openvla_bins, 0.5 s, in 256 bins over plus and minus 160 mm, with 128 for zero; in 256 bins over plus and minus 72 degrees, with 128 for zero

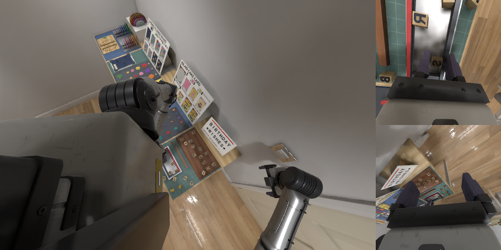R 355 245 556, 0 38 93, 9 92 -37, 94. L -185 233 890, 22 68 70, -86 48 -19, 35. Base. Head 85 68. Camera 1776, 0 -38 -93

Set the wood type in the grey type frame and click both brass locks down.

128 128 128 128 128 128 255 151 150 104 128 103 66 105 128 128 128 128 128
